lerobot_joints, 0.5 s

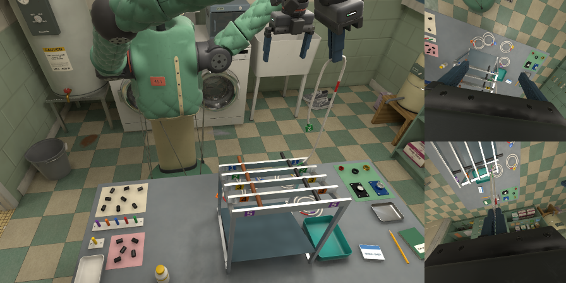R joints 126 -10 -90 51 128 -89 -18, 733 381 1426, 3 30 -95, -100 9 -1, 4. L joints 0 132 26 117 137 -89 37, 531 363 1341, 0 0 -100, 0 100 0, 110. Torso joints 611. Camera 1219 0 1663, -73 14 -67, 20 98 0
{"right_j1.pos": 126.2, "right_j2.pos": -10.2, "right_j3.pos": -90.0, "right_j4.pos": 51.1, "right_j5.pos": 127.6, "right_j6.pos": -89.3, "right_j7.pos": -18.0, "right_grip.pos": 4, "left_j1.pos": -0.2, "left_j2.pos": 131.7, "left_j3.pos": 26.2, "left_j4.pos": 116.9, "left_j5.pos": 137.4, "left_j6.pos": -89.3, "left_j7.pos": 36.9, "left_grip.pos": 100, "t1.pos": 610.6}

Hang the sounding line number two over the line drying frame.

{"right_j1.pos": 123.8, "right_j2.pos": -4.7, "right_j3.pos": -91.3, "right_j4.pos": 62.3, "right_j5.pos": 126.0, "right_j6.pos": -84.3, "right_j7.pos": -14.8, "right_grip.pos": 0, "left_j1.pos": -0.2, "left_j2.pos": 131.6, "left_j3.pos": 26.2, "left_j4.pos": 117.0, "left_j5.pos": 137.4, "left_j6.pos": -89.3, "left_j7.pos": 36.9, "left_grip.pos": 100, "t1.pos": 610.9}
